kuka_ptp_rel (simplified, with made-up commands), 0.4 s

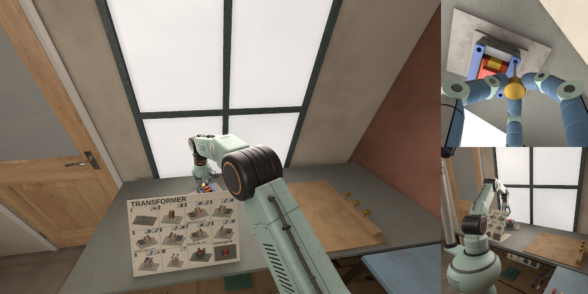R joints -20 47 64 -2 66 -84, 601 218 162, 0 0 -100, -26 97 0, 19, tips 0 -17 146, 14 9 146, -16 9 146. Torso joints 321. Base. Camera 57 199 734, 84 -11 -53, -13 -99 0

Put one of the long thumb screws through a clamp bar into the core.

PTP_REL {A1 0.02, A2 0.72, A3 0.30, A4 -0.01, A5 -1.01, A6 0.01}
GRIP(3.7)
